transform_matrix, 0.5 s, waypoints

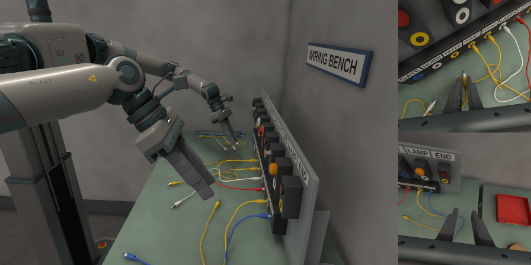R 622 -389 320, 57 1 -82, 1 -100 0, 34. L 685 261 120, 44 -20 -88, -42 -91 0, 12. Base. Camera 667 -794 607, -13 91 -38, 99 12 -3
right matrix: 0.821 0.013 0.571 0.622 0.010 -1.000 0.008 -0.389 0.571 0.000 -0.821 0.320; gripper: 0.034
left matrix: 0.797 -0.418 0.436 0.685 -0.365 -0.908 -0.205 0.261 0.482 0.004 -0.876 0.120; gripper: 0.012
base: 0.000 0.000 0.000

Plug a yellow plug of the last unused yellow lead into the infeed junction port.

right matrix: 0.821 0.013 0.571 0.622 0.010 -1.000 0.008 -0.389 0.571 0.000 -0.821 0.321
left matrix: 0.877 -0.025 0.480 0.727 -0.022 -1.000 -0.012 0.239 0.480 0.000 -0.877 0.092; gripper: 0.000
